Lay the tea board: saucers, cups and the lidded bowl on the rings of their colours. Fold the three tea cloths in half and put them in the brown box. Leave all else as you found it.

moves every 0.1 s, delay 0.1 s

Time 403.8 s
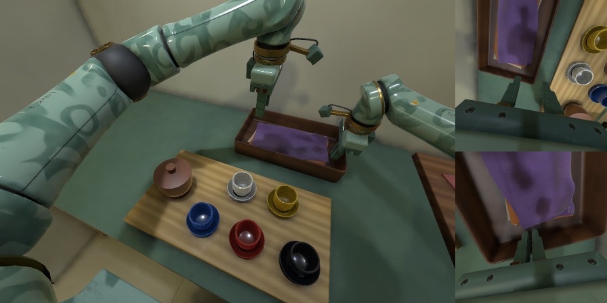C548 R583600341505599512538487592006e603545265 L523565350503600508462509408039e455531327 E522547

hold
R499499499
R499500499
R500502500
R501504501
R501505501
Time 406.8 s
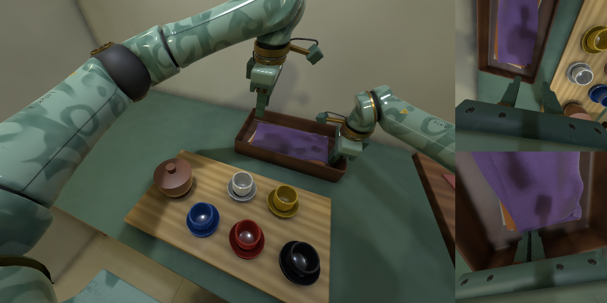C548 R584606342504599512538487592004e601548265 L523565350503600508462509408039e455531327 E522547

R499500501
R499501501
R500499500
R499499499
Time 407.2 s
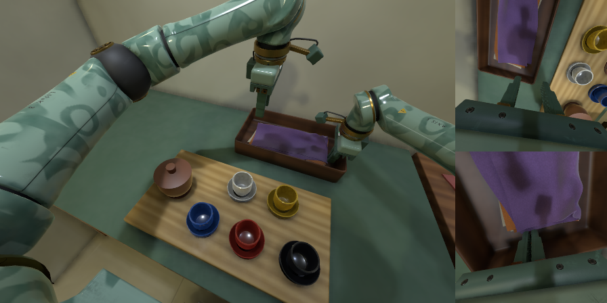C548 R583606343504599512538487592004e601548266 L523565350503600508462509408039e455531327 E522547

hold
R499500500
hold
hold
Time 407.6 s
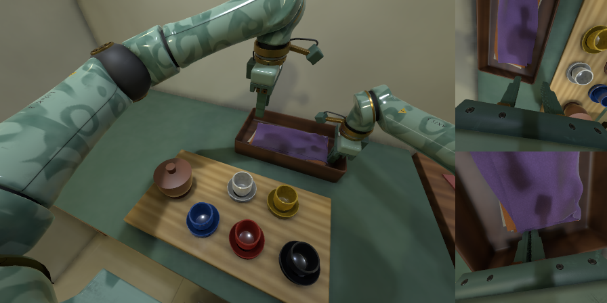C548 R583606343505599512538487592004e601548266 L523565350503600508462509408039e455531327 E522547

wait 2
R499499498
R498499497
R498500497
R499500496
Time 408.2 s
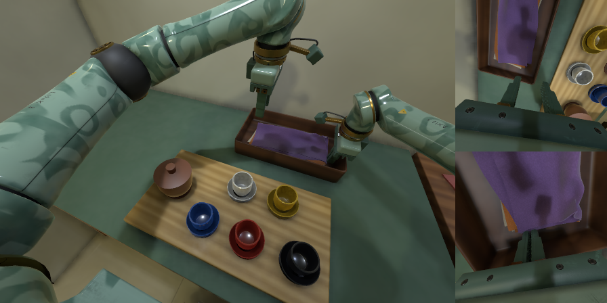C548 R583606342505599512538487592004e601548266 L523565350503600508462509408039e455531327 E522547

R499499495
R499500495
R499500496
R498499496
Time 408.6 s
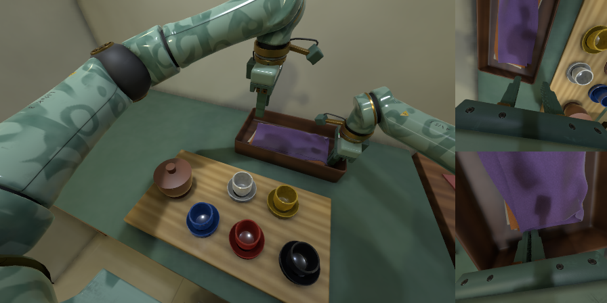C548 R582606340505599513538487592004e602548265 L523565350503600508462509408039e455531327 E522547

R498499495
R498499495
R499500496
hold
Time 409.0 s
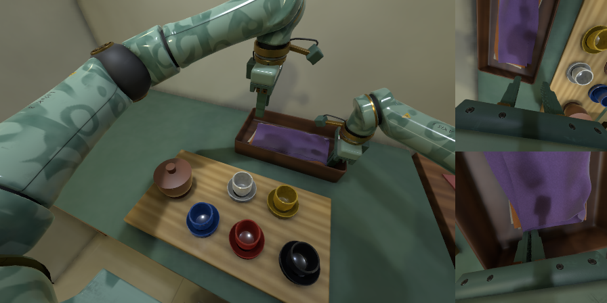C548 R582606339505599513538487592004e604548264 L523565350503600508462509408039e455531327 E522547

hold
hold
R499491500
R499483500
R498475500
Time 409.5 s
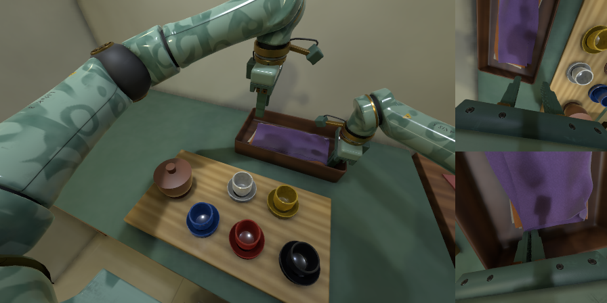C548 R582605338505599512538487592004e604548263 L523565349503600508462508408039e455531327 E522547

R496473501
R494472502
R492473503
R492476503
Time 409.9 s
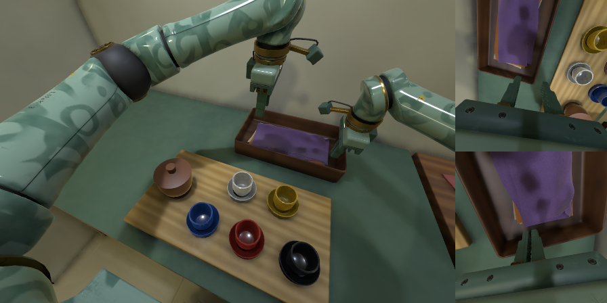C548 R580595339505599512538487592004e604542264 L523565350503600508462509408039e455531327 E522547

R493480503
R495485502
R496489501
R498493500
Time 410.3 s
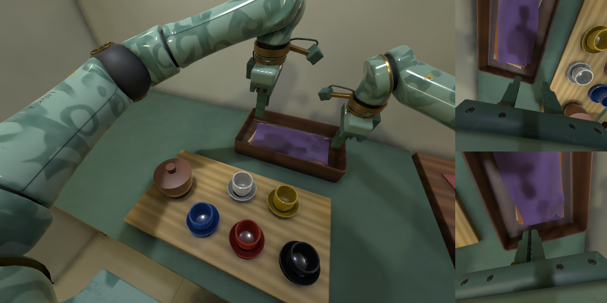C548 R577586340505599512538487592004e602537266 L523565350503600508462509408039e455531327 E522547

hold
hold
hold
R497506503
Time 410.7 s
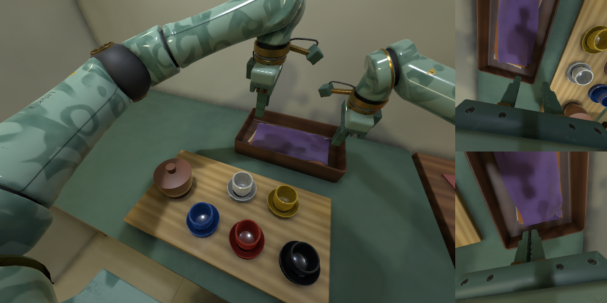C548 R577585340505599512538487592004e601536266 L523565349503600508462509408039e455531327 E522547

R494512506
R491518510
R491520511501500499500
R492522509
